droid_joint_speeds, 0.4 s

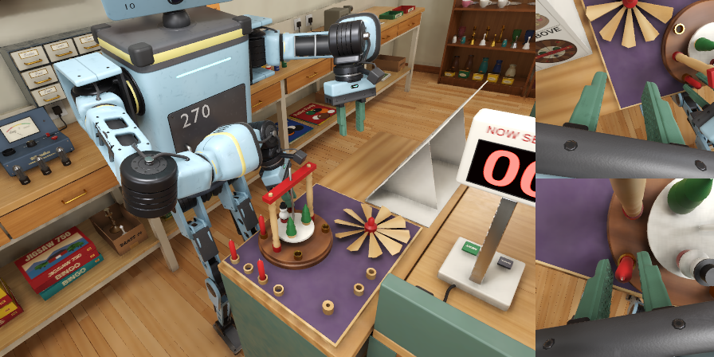R joints 88 14 -101 115 58 -76 73, 345 33 89, 26 17 -95, 54 -84 0, 26. L joints 95 42 -72 111 87 -99 41, 437 173 273, 16 -8 -98, -45 -89 0, 36. Torso joints 516. Base. Camera 846 -459 665, -63 52 -58, 69 71 -10

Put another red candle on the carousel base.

[0.10, 0.03, 0.12, 0.09, 0.15, -0.09, -0.02, 0.77, 0.00, 0.00, 0.00, 0.00, 0.00, 0.00, 0.00, 0.67, 0.000, 0.000, 0.000, 0.000]
